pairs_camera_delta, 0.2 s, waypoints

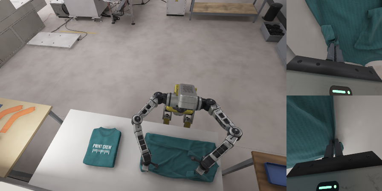R 27 614 1225, 2 74 67, -20 66 -72, 7. L 421 587 1124, -8 69 72, 71 -47 53, 3. Base. Camera 1391, -6 -59 -81

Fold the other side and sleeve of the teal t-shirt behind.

R: position x=+0 y=-5 z=-3 rotation rx=-0.9 ry=-0.1 rz=+0.1 grip=+1 | L: position x=+8 y=+4 z=-21 rotation rx=-2.1 ry=-0.5 rz=+2.3 grip=-3 | base forward=+0 left=+0 turn_left=+0.0
